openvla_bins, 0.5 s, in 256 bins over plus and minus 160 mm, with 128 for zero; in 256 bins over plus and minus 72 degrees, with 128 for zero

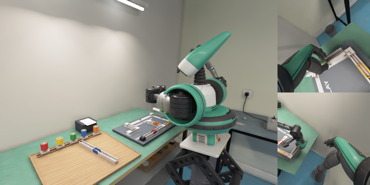R 392 -177 1287, -3 98 21, -75 -16 64, 96, tips 15 -12 123, 21 106 124, 4 106 125, -13 107 122, -28 104 102. L 227 166 1341, -21 97 8, -63 -7 -78, 18, tips 16 -30 124, 24 -63 125, 6 -63 125, -10 -43 56, -22 -41 51. Base. Camera 1351, 3 -98 -21

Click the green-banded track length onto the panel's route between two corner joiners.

128 128 128 128 128 128 255 128 128 128 128 128 128 128 128 128 128 128 128 128 128 128 127 159 135 134 129 128 7 128 128 128 128 128 128 128 128 128 128 128 128 128 128 128 128 128 128
